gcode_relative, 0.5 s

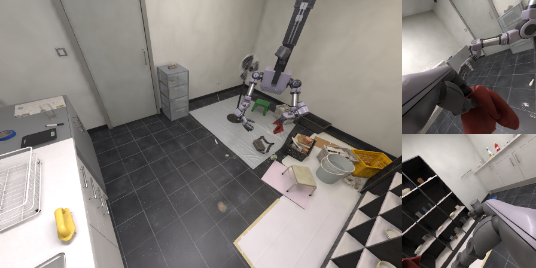R 638 -56 810, -6 97 -25, 100 6 0, 96, tips 15 -12 123, 26 105 124, 5 106 125, -16 106 122, -40 102 103. L 515 180 864, 9 -28 -96, -33 90 -29, 1, tips 16 -38 125, 21 -54 127, 5 -52 126, -11 -47 122, -28 -49 110. Base. Camera 2016 -52 1747, -69 -29 -66, -43 90 6

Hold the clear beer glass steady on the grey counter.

T1 G91 G1 X0.1 Y0.2 Z2.7
T2 G91 G1 X0.1 Y-0.1 Z1.5 A0.0 B0.0 C0.0 S0.0
